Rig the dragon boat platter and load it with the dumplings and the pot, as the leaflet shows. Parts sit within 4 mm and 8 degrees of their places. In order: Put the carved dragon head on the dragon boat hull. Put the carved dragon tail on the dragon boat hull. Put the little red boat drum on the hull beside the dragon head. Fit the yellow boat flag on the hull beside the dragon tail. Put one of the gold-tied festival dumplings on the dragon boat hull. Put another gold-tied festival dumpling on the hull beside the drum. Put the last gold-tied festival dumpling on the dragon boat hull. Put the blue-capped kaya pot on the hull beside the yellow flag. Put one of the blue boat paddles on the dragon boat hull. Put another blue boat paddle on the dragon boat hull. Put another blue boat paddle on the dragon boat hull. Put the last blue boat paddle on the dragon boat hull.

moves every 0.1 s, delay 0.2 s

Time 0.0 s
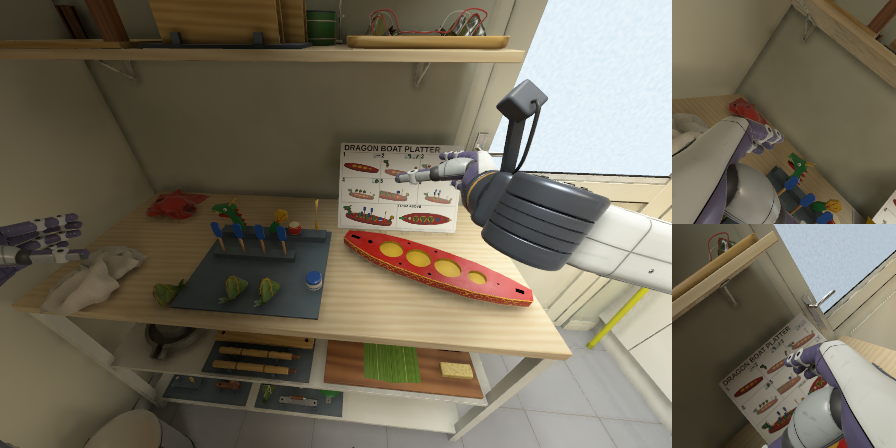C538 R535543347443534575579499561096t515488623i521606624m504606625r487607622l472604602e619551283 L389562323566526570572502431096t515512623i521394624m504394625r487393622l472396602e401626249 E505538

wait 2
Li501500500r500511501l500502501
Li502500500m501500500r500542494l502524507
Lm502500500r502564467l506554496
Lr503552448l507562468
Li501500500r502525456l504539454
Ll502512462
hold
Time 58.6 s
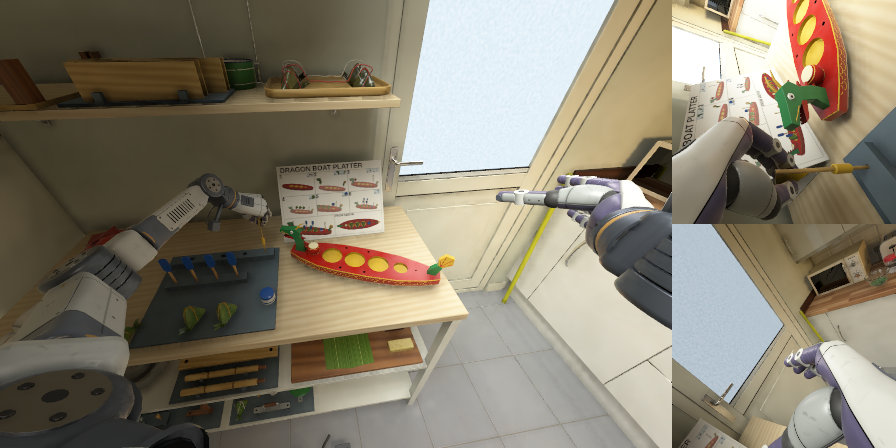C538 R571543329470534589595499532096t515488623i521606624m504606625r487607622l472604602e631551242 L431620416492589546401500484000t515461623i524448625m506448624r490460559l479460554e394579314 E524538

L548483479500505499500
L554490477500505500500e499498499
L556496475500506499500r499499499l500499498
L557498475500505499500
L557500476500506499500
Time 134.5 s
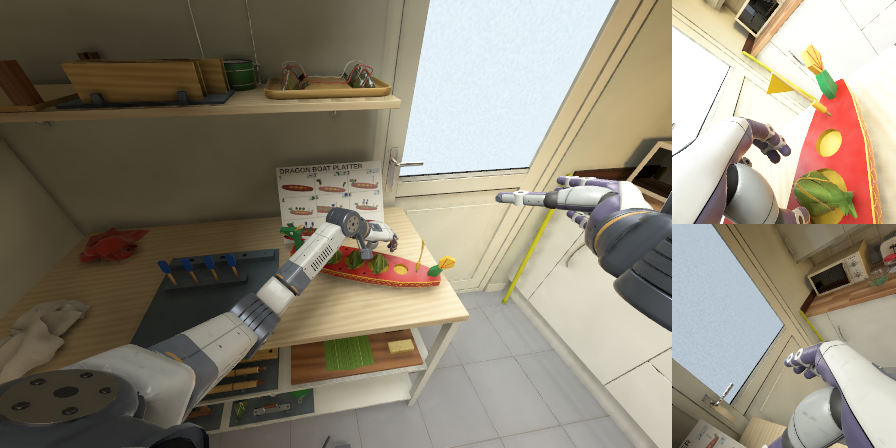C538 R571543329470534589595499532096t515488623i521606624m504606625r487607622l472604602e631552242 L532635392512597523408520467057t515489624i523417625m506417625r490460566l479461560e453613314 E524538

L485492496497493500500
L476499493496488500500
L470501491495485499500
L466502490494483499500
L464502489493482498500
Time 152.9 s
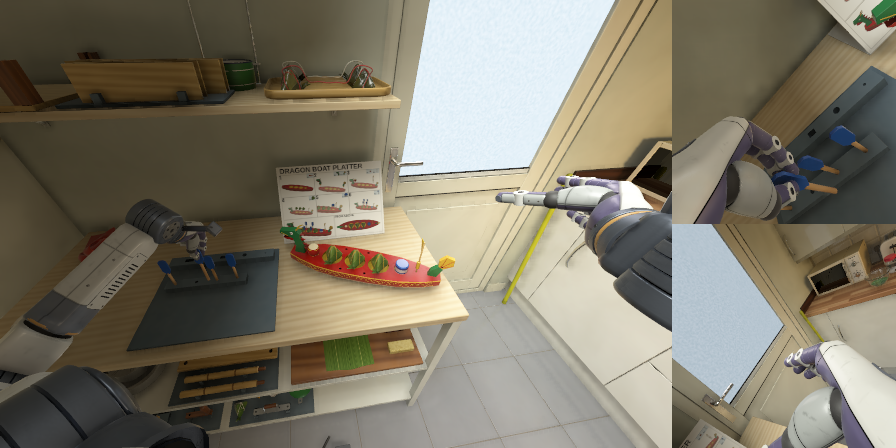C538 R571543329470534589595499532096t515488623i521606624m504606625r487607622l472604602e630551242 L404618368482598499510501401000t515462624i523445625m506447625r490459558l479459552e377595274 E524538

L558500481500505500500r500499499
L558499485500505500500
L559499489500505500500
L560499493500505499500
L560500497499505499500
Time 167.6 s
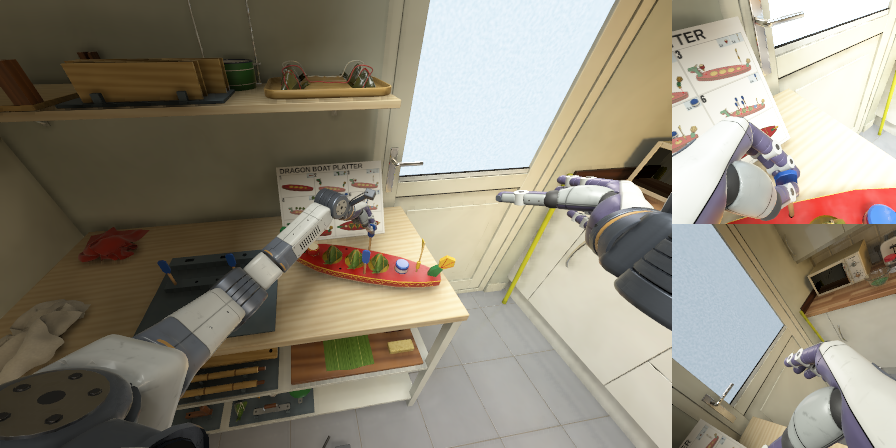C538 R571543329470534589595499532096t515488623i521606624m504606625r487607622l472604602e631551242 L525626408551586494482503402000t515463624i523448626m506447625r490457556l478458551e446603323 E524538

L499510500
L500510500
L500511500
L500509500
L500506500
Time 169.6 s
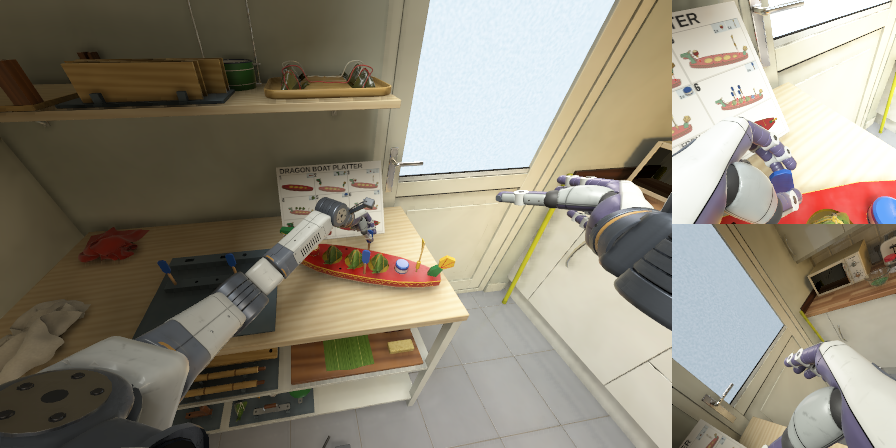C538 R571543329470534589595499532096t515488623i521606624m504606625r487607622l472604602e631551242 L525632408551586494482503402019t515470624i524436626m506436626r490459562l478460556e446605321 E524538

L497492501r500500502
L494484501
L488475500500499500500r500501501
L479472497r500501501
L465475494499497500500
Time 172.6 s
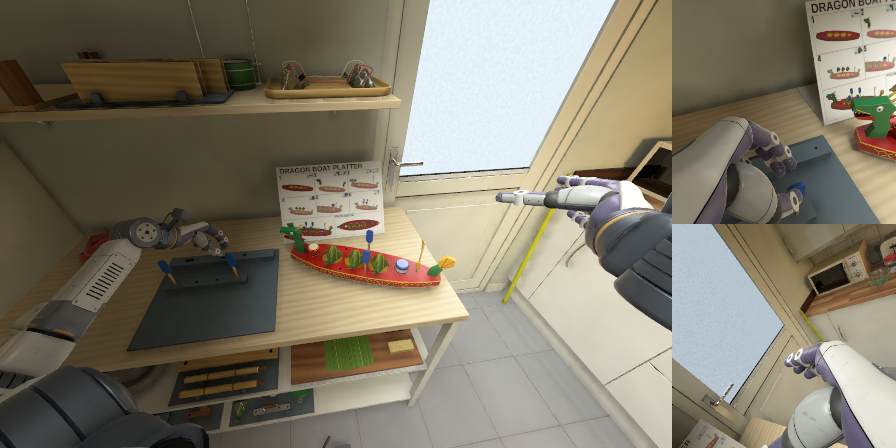C538 R571543329470534589595499532096t515488623i521606624m504606625r487607622l472604602e631551242 L410624381553584507514499401020t515471624i524436626m506435626r490460566l479461559e379599273 E524538

L501505500500499501500
L503512501
L505520501500499500500
L506523501501499500500
L506521501
L505516501
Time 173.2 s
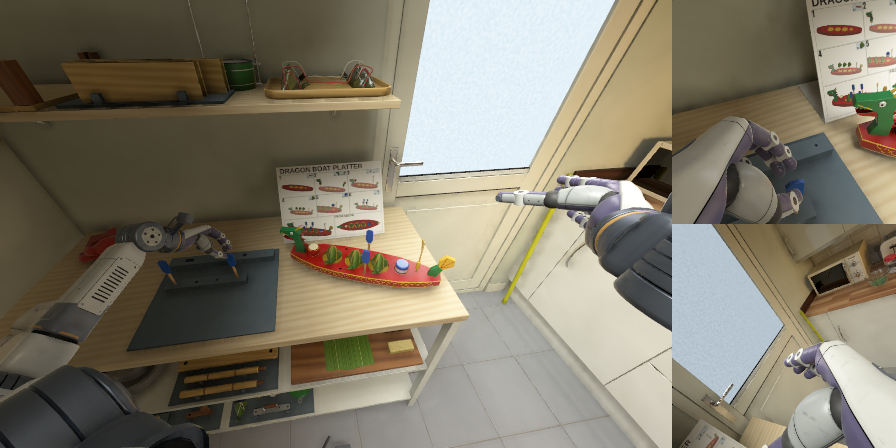C538 R571543329470534589595499532096t515488623i521606624m504606625r487607622l472604602e631551242 L411631381553585508516500401020t515471624i524436626m506435626r490460566l479461559e380601272 E524538

L503508501
hold
L500500500
hold
hold
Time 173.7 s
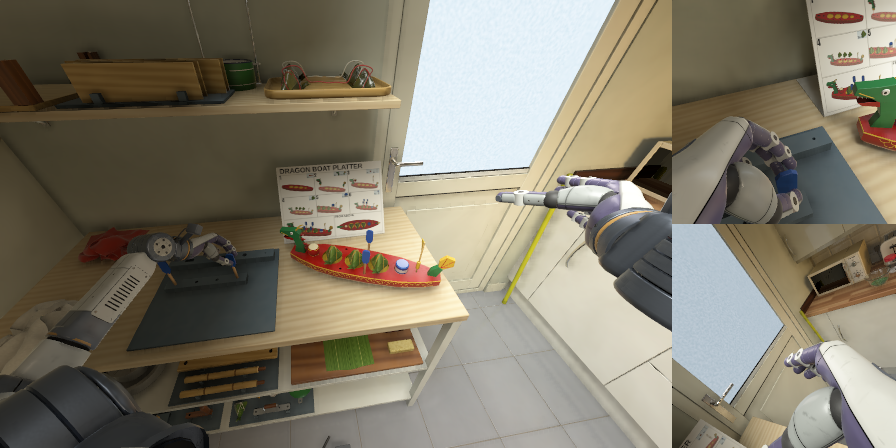C538 R571543329470534589595499532096t515488623i521606624m504606625r487607622l472604602e631551242 L413635382552585509516500401020t515471624i524436626m506435626r490460566l479461559e382603272 E524538

Lt500495500i500507500m500506500
hold
Li500507499
Lt500496500i500507499m500506499
Lt500496500i500506500m500506500
Lt500496500i500505500
Lm500505500
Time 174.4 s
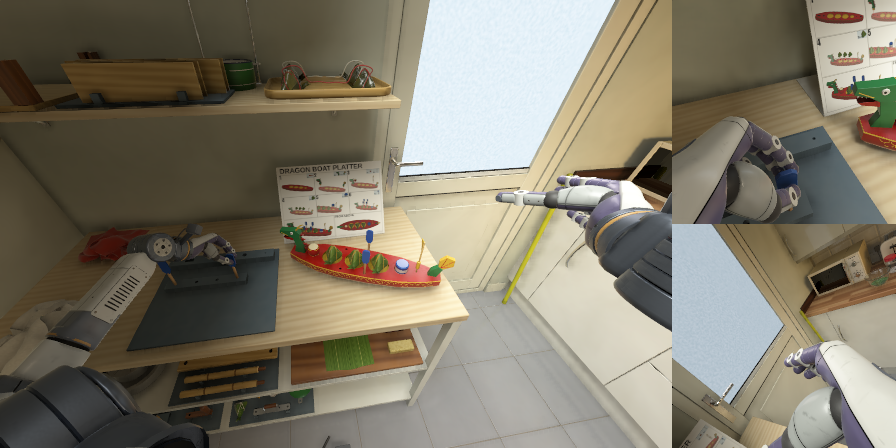C538 R571543329470534589595499532096t515488623i521606624m504606625r487607622l472604602e631551242 L413635382552585509516500401004t515464624i524446626m506444625r490460566l479461559e382603272 E524538

Lt500495499i499503499m500502499
Lt501489496i499505498m500504497r500500498l500499498
Lt502483494i498507497m499505496r500500497l501500497
L500497500t502484494i498508497m499506496
L500491500t502484494i498509496m499508496r500500497l501500497
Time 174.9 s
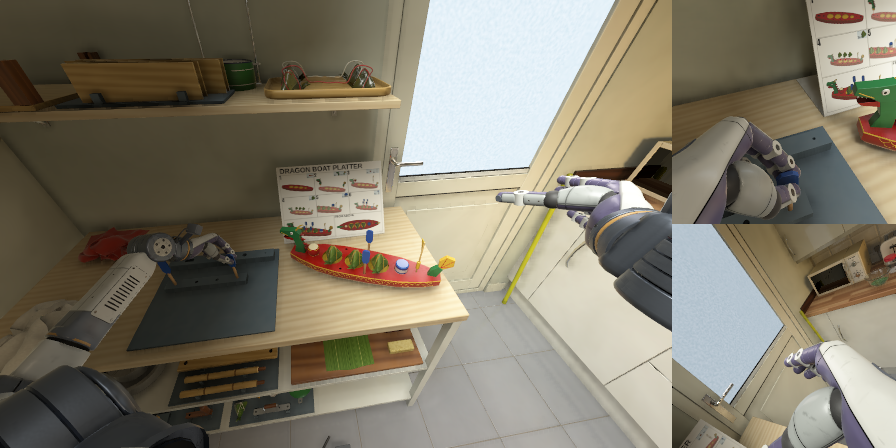C538 R571543329470534589595499532096t515488623i521606624m504606625r487607622l472604602e631551242 L413635382552585509516500401001t515463624i524448626m506446625r490460564l479461558e382603272 E524538

L500482500r500500497
L501474500l500500498
L508468503500501500500i497508497r500500497l500500498
L520465507500502500500
L533467511500504500500m500507497r500499497l500499498
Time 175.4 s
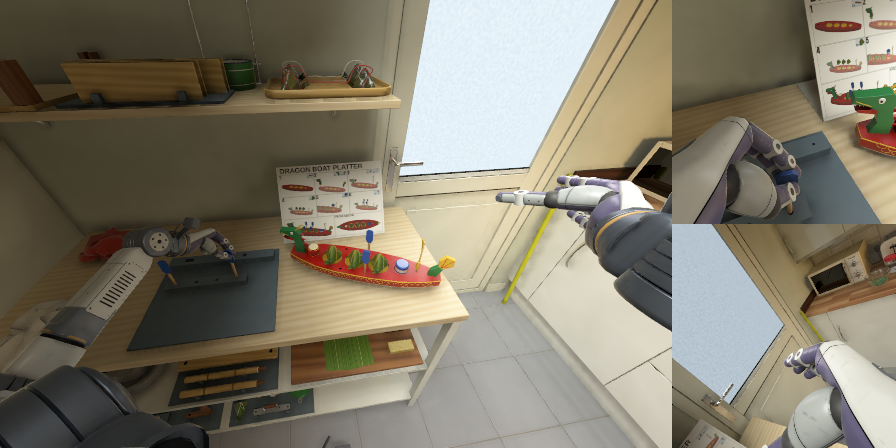C538 R571543329470534589595499532096t515488623i521606624m504606625r487607622l472604602e631551242 L413627382552585509516500401000t515462624i525449625m506446625r490460561l479461555e380600273 E524538

L544472514500505500500
L550477517500506500500
L553480518500506500500i498509496r499499498l500499499
L552484518501506500500
L553486518501507500500
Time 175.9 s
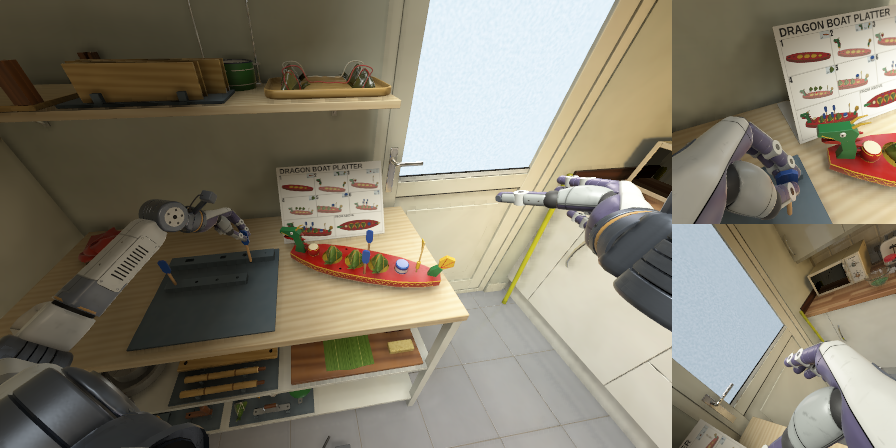C538 R571543329470534589595499532096t515488623i521606624m504606625r487607622l472604602e631551242 L432613388553585505508500400000t515462624i524448626m506446625r490459558l479460552e381593288 E524538

L555489518501507499500r500498499l500499499
L555491518501506499500
L555495518501506500500
L555497518501506500500
L556500518501506500500
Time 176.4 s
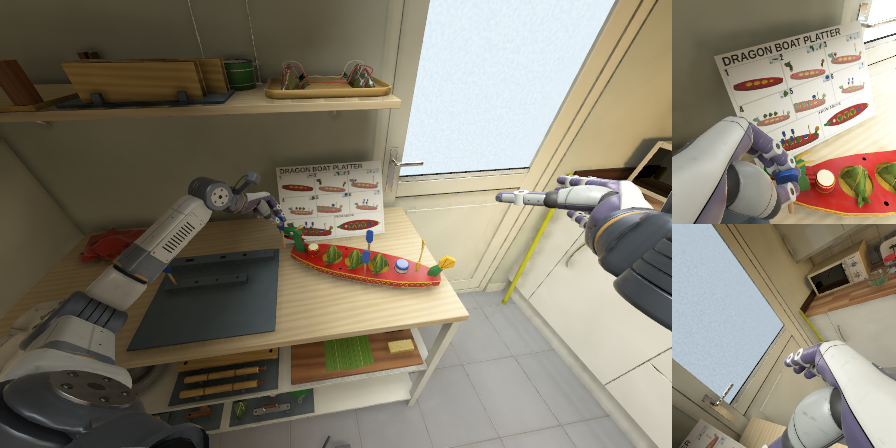C538 R571543329470534589595499532096t515488623i521606624m504606625r487607622l472604602e631551242 L461607398553585499496501400000t515462624i524448625m506446625r490457556l478458551e395595306 E524538

L556502518501506500500
L555505518501507500500
L555508518501507499500
L551513517501506500500
L548518515501505500500
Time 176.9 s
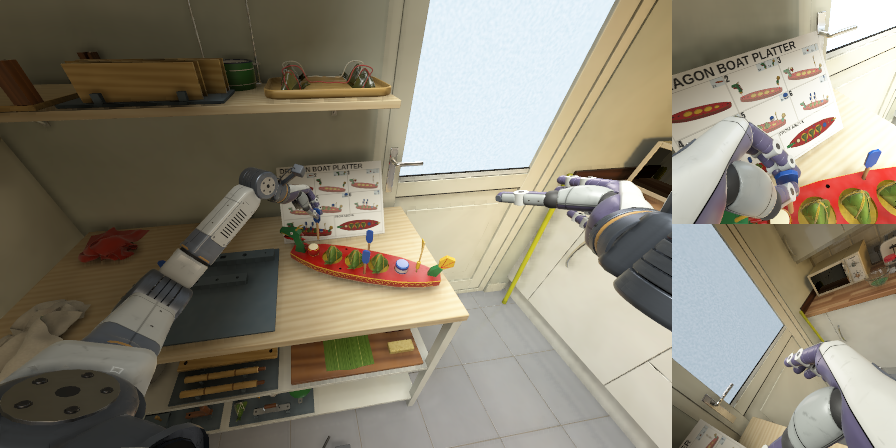C538 R571543329470534589595499532096t515488623i521606624m504606625r487607622l472604602e631551242 L485608406552585494486502401000t515462624i524448625m506446625r490457556l478458551e417597320 E524538

L538522512501504500500
L526526509
L513525505
L505522501500500500500
L500515500
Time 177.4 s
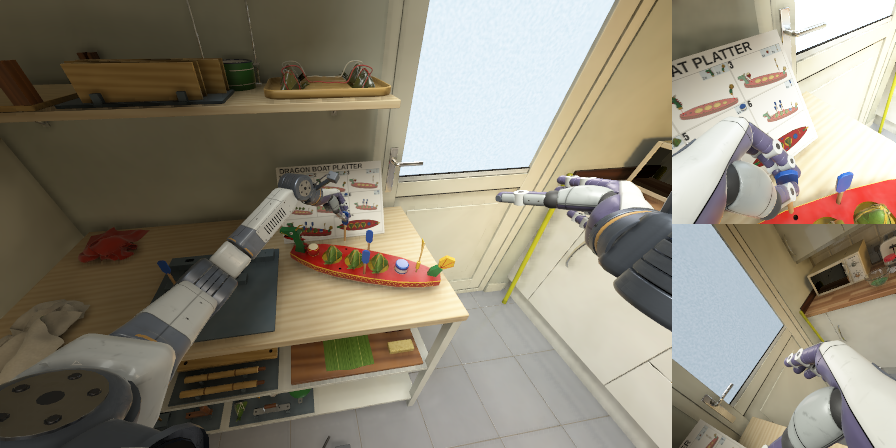C538 R571543329470534589595499532096t515488623i521606624m504606625r487607622l472604602e630551242 L505619413552585491479503402000t515462624i524448625m506446625r490457556l478458551e432599324 E524538

hold
hold
hold
hold
L499503499499498500500
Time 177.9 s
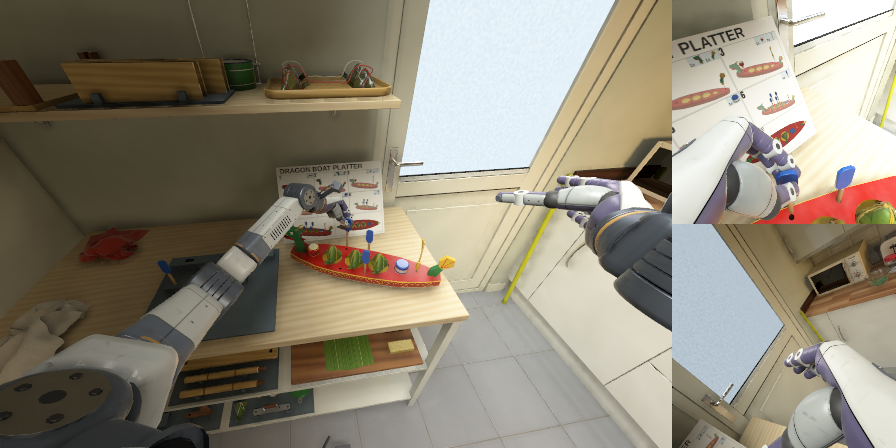C538 R571543329470534589595499532096t515488623i521606624m504606625r487607622l472604602e631551242 L505623413552585491479503402000t515462624i524448625m506446625r490457556l478458551e433600323 E524538

L499505499498497501500
L500506499498496501500
L500506500498497501500
L500507500
L500508500
L500509500
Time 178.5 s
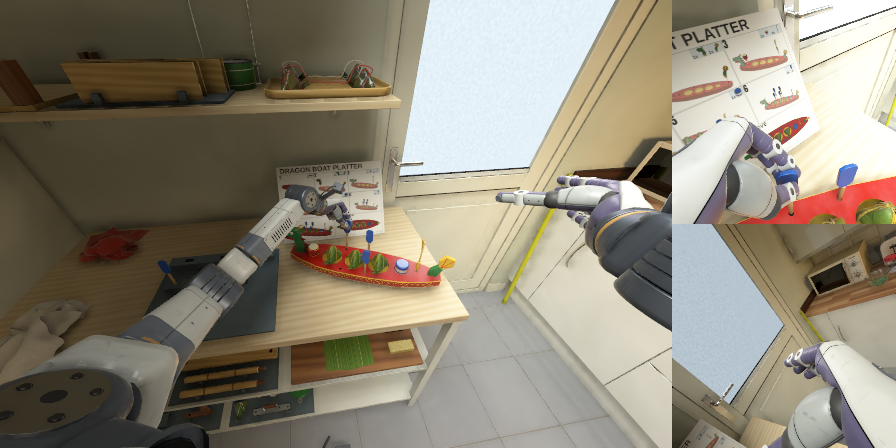C538 R571543329470534589595499532096t515488623i521606624m504606625r487607622l472604602e631551242 L505626413552585491483500401000t515462624i524448625m506446625r490457556l478458551e433601323 E524538

L500510500
L500510500
L500510500
L500508500
L500506500
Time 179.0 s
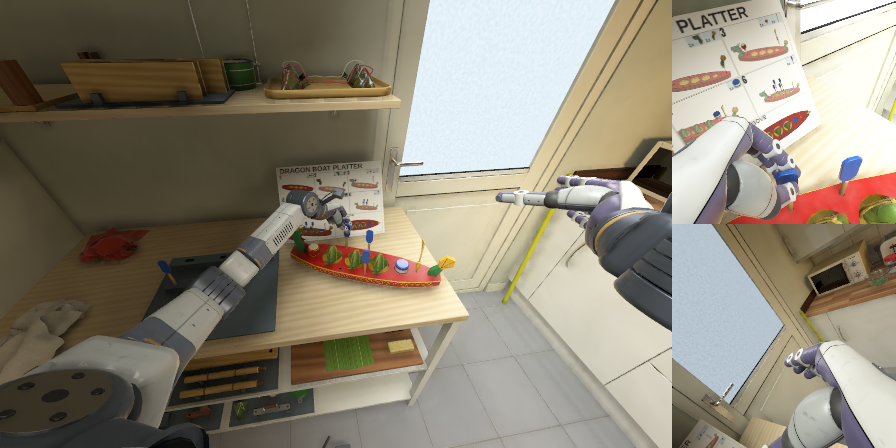C538 R571543329470534589595499532096t515488623i521606624m504606625r487607622l472604602e631551242 L505630413552585491483500401000t515462624i524448625m506446625r490457556l478458551e434602322 E524538

hold
hold
L500501499
hold
L500501500
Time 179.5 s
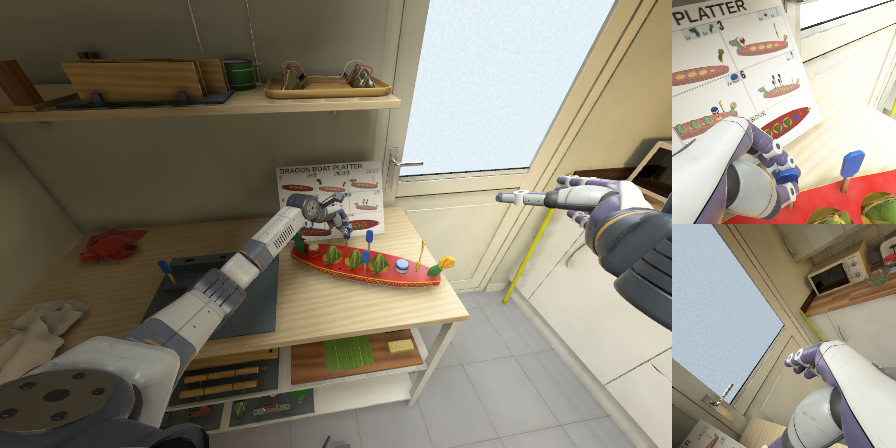C538 R571543329470534589595499532096t515488623i521606624m504606625r487607622l472604602e631551242 L505632413552585491483500401000t515462624i524448625m506446625r490457556l478458551e434603322 E524538

Lt502492498i499504499m500504498
L500500501t499500500i500500501m500501500
Lt500502500i500498500m500498500
L500500500t500504500i501494501m500496500
Lt500508500i499494498m500490500r500501502l500501501
